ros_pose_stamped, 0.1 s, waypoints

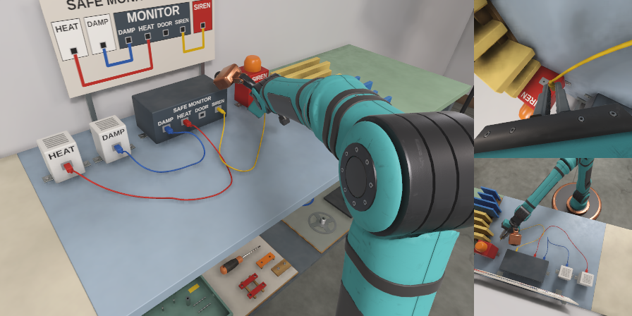R 626 -624 66, 50 -66 -56, 20 72 -67, 11. Camera 166 212 579, 43 -66 -62, -82 -57 4
pose: {position: {x: 0.6265, y: -0.6240, z: 0.0662}, orientation: {x: -0.006, y: 0.883, z: -0.376, w: 0.281}}
gripper: {position: 0.0107}

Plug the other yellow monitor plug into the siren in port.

pose: {position: {x: 0.6275, y: -0.6420, z: 0.0614}, orientation: {x: -0.003, y: 0.882, z: -0.377, w: 0.282}}
gripper: {position: 0.0000}
